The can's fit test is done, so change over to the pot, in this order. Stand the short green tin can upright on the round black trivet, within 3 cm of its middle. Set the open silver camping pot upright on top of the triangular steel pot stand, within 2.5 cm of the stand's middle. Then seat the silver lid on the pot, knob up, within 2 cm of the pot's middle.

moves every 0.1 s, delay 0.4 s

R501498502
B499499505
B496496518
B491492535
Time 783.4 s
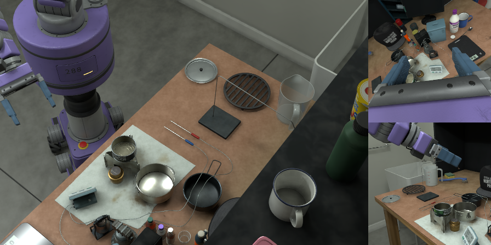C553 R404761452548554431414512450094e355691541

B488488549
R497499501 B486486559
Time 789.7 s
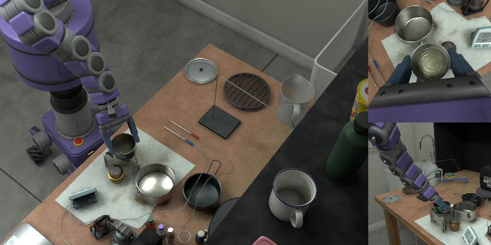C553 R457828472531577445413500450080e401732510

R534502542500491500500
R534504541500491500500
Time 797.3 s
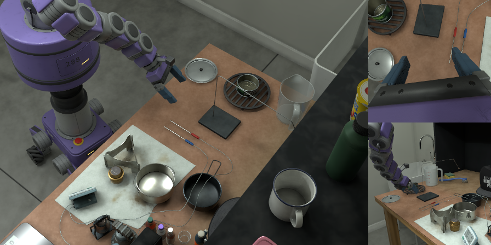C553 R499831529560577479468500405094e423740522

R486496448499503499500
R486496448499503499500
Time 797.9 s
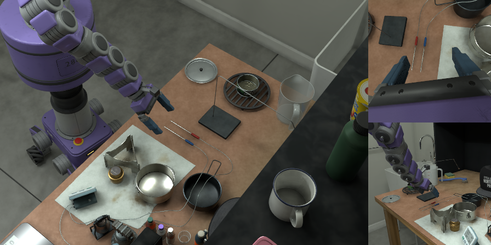C553 R488830495560577476462500407094e413734511

R487500450499503499500
R486501450499503499500
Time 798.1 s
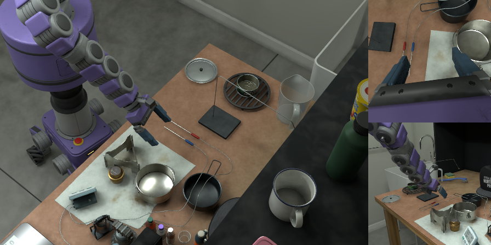C553 R486829483560576474461500408094e411734508

R488501451498503499500e518508486
R489503456498503499500e518511485
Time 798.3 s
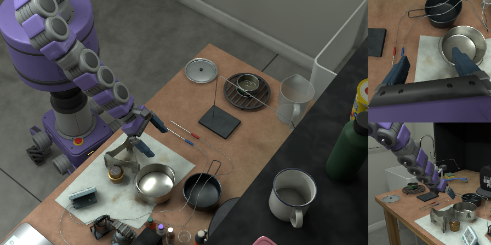C553 R483829471560575473459500409094e408736506

R491505463499503499500e516513486
R495508477499502499500e512513488
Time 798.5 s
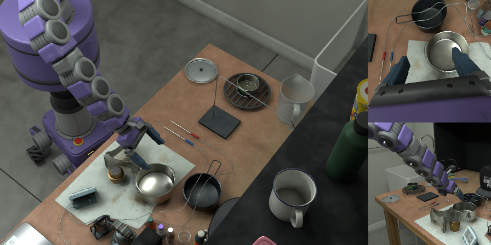C553 R480829460561574472457501410094e410738505

R497509488e508512492
R499507498e505508496
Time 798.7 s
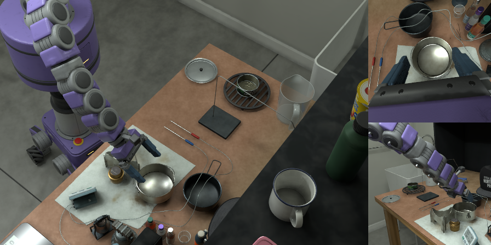C553 R477829449561574470455500410094e413740502

hold
hold
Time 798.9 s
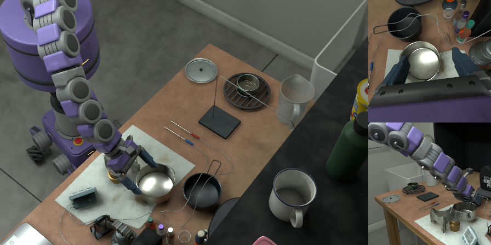C553 R475830440561573469454501411094e416742498

hold
R500499501
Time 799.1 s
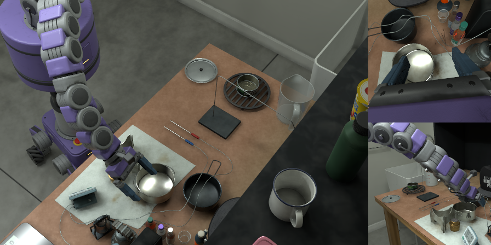C553 R475833437561573468454500411094e418745496

hold
hold
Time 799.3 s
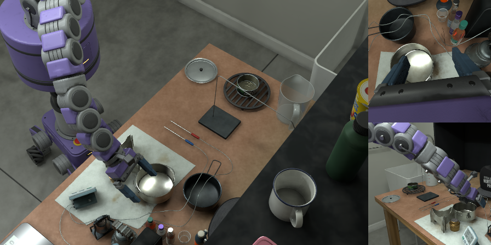C553 R475833437561572468453500412094e418745496

R501499502
hold
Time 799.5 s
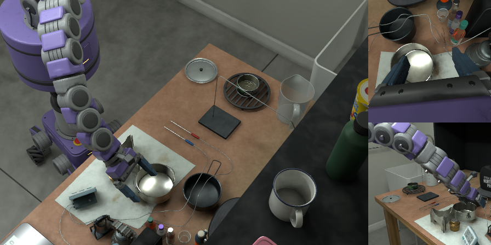C553 R475833437561572468453500412094e418745496

hold
hold
R504506498500500500460
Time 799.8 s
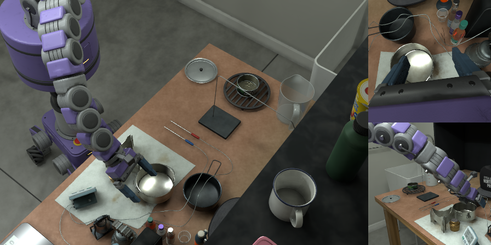C553 R475833437561572468453500412094e418745496

R507515496500499500460e515517496
R506523498499499500460e515523495
